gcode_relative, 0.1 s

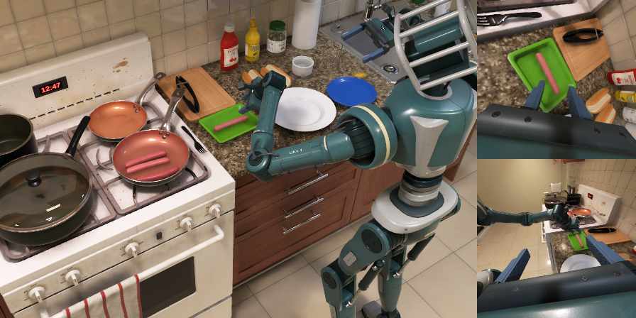R 395 -56 1264, 14 94 -31, 98 -9 16, 110. L 573 268 1038, 60 16 -79, 67 -64 37, 44. Camera -716 1143 2272, 60 -40 -69, -54 -84 2

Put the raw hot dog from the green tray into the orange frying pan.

T2 G91 G1 X2.9 Y-0.4 Z-3.5 A-1.0 B0.5 C4.2 S44.3
